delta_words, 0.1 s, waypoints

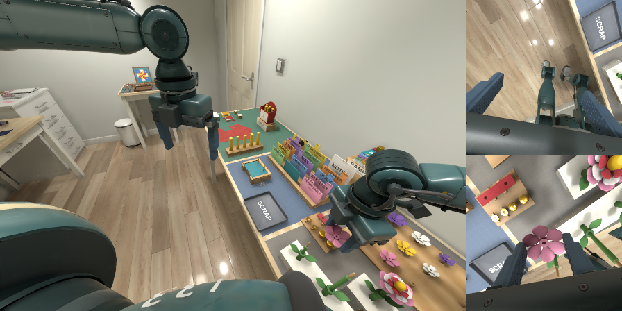R 256 385 178, 1 100 0, 5 0 -100, 51. L -99 211 293, 0 100 0, 94 0 -34, 110. Base. Camera 551, 0 62 79, 100 0 0

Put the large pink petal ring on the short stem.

R left 35 up 15 near 15 cw 5 close 1 L up 1 B500500500
